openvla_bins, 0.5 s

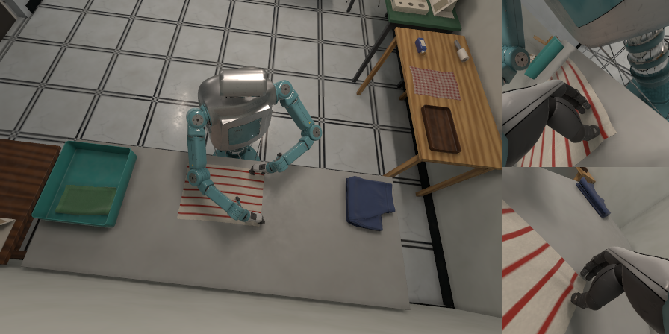R 19 307 1348, -6 45 89, 99 11 1, 39, tips 15 20 124, 21 74 125, 4 74 125. L 46 36 1465, -6 38 92, 99 11 2, 38, tips 15 -21 124, 21 -74 126, 4 -73 126. Base. Camera 2195, 6 -38 -92

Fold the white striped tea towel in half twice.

129 130 134 128 128 128 106 128 128 128 128 128 128 128 127 128 130 130 133 128 128 128 104 128 128 128 128 128 128 128 128 128 128 128 128
